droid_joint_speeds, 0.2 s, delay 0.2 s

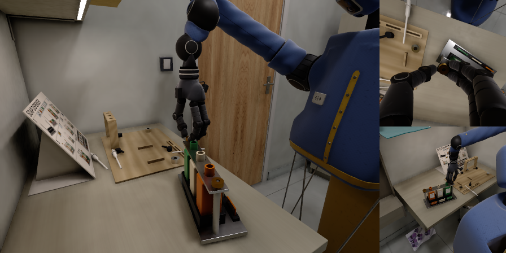R joints 128 23 -115 117 -66 27 61, 643 -27 169, 0 1 -100, -53 85 1, 26, tips 0 -25 177, 15 24 178, -15 24 178. Torso joints 558. Base. Camera 752 592 401, -17 -93 -31, -98 18 0

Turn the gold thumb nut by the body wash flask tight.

[0.10, -0.07, -0.14, -0.01, 0.15, 0.04, -1.83, 0.83, 0.000, 0.000, 0.000, 0.000, 0.000, 0.000, 0.000, 0.000, 0.000, 0.000, 0.000, 0.000, 0.00]
